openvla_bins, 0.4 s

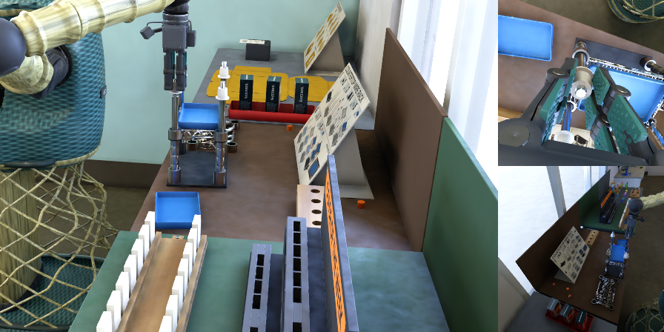R -185 -213 1745, -4 93 37, 3 -37 93, 22. Base. Camera 753, 5 -93 -38

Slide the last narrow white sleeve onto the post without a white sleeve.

128 137 132 128 128 128 32 128 128 128
